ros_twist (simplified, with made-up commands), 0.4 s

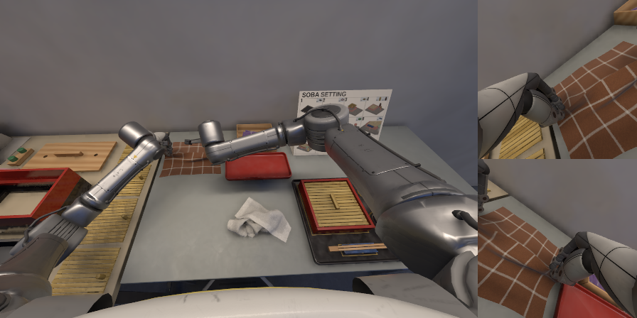R 658 84 881, -1 2 -100, 100 -3 -1, 0, tips 17 44 134, 25 56 136, 6 55 135, -11 51 131. L 673 304 870, -1 0 -100, -100 3 1, 0, tips 17 -43 134, 25 -58 135, 7 -59 135, -11 -53 132. Base. Head -3 50. Camera 133 -2 1453, 64 -3 -77, -5 -100 0

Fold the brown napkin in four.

right_twist: {linear: {x: 0.001, y: 0.001, z: 0.031}, angular: {x: 0.00, y: 0.04, z: 0.00}}
right_gripper: {position: 0.000}
right_thumb: {thumb_x: 0.000, thumb_y: 0.000, thumb_z: 0.000}
right_index: {index_x: 0.000, index_y: 0.000, index_z: 0.000}
right_middle: {middle_x: 0.000, middle_y: 0.000, middle_z: 0.000}
right_ring: {ring_x: 0.000, ring_y: 0.000, ring_z: 0.000}
left_twist: {linear: {x: -0.008, y: -0.003, z: 0.038}, angular: {x: 0.00, y: 0.05, z: 0.01}}
left_gripper: {position: 0.000}
left_thumb: {thumb_x: 0.000, thumb_y: 0.000, thumb_z: 0.000}
left_index: {index_x: 0.000, index_y: 0.000, index_z: 0.000}
left_middle: {middle_x: 0.000, middle_y: 0.000, middle_z: 0.000}
left_ring: {ring_x: 0.000, ring_y: 0.000, ring_z: 0.000}
cmd_vel: {linear: {x: 0.000, y: 0.000}, angular: {z: 0.000}}
head: {pan: 0.00, tilt: 0.00}
